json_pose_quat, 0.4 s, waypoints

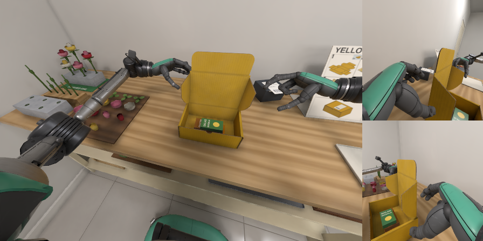R 555 -196 1020, -14 74 -65, 74 52 43, 73, tips 15 2 124, 23 91 125, 6 90 125, -10 40 66, -22 39 60. L 607 134 1029, -25 -83 -50, -76 49 -43, 73, tips 15 -3 125, 21 -90 126, 4 -90 125, -13 -91 122, -28 -92 108. Base. Camera 148 21 1273, 66 19 -72, 24 -97 -4
{"right": {"position": [0.555, -0.196, 1.020], "rotation": [0.228, -0.346, -0.841, -0.348], "gripper": 0.073, "thumb": [0.015, 0.002, 0.124], "index": [0.023, 0.091, 0.125], "middle": [0.006, 0.090, 0.125], "ring": [-0.010, 0.040, 0.066], "little": [-0.022, 0.039, 0.060]}, "left": {"position": [0.607, 0.134, 1.029], "rotation": [0.312, 0.321, -0.803, 0.393], "gripper": 0.073, "thumb": [0.015, -0.003, 0.125], "index": [0.021, -0.090, 0.126], "middle": [0.004, -0.090, 0.125], "ring": [-0.013, -0.091, 0.122], "little": [-0.028, -0.092, 0.108]}, "base": [0.000, 0.000, 0.000]}

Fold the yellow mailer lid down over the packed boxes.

{"right": {"position": [0.602, -0.145, 1.028], "rotation": [0.312, -0.332, -0.795, -0.399], "middle": [0.006, 0.091, 0.125], "little": [-0.021, 0.039, 0.060]}, "left": {"position": [0.607, 0.125, 1.028], "thumb": [0.015, -0.002, 0.125], "index": [0.020, -0.091, 0.126], "little": [-0.028, -0.093, 0.108]}}
